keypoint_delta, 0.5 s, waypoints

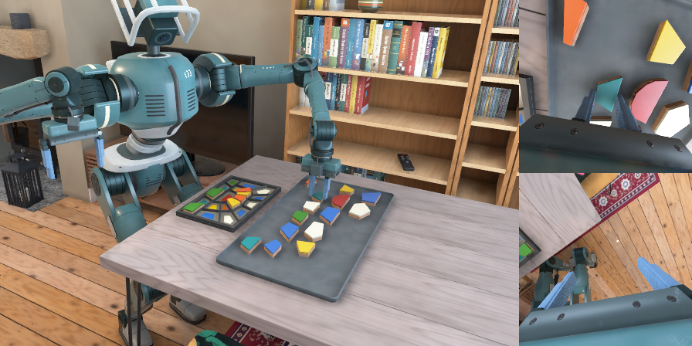R -438 413 982, 0 100 0, -74 0 -67, 110. L 201 596 1243, 0 100 0, 89 0 -46, 34. Base. Camera 621, 1 39 92, 100 -2 0

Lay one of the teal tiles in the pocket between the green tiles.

R500500500 L486470499490500500513501499 B500500500
